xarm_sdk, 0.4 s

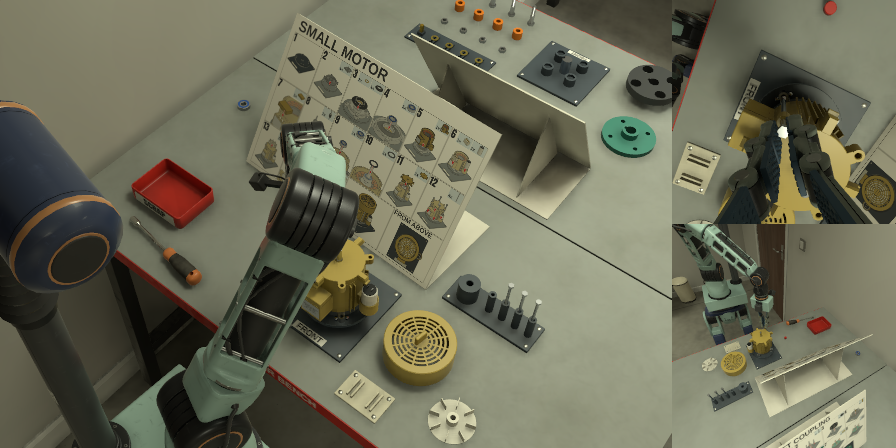R 415 182 195, 0 0 -100, 71 70 0, 9. Base. Camera -240 -492 1458, 46 42 -78, 69 -73 1
arm.set_servo_cartesian([414.5, 182.1, 195.1, 179.9, 0.2, 134.6])
arm.set_gripper_position(54)
base.move(0.0, 0.0, 0.0)

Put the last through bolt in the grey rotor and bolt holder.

arm.set_servo_cartesian([414.7, 182.2, 234.7, 179.8, 0.3, 85.1])
arm.set_gripper_position(0)
base.move(0.1, 0.0, 0.0)
